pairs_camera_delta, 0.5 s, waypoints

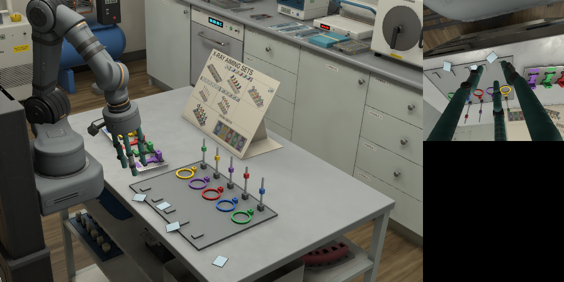R -232 72 1620, 12 83 55, -93 -10 36, 51. Base. Camera 951, 2 -88 -47

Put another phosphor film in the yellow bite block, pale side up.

position x=-2 y=+81 z=+44 rotation rx=-0.5 ry=+0.0 rz=-0.1 | base forward=+0 left=+0 turn_left=+0.0
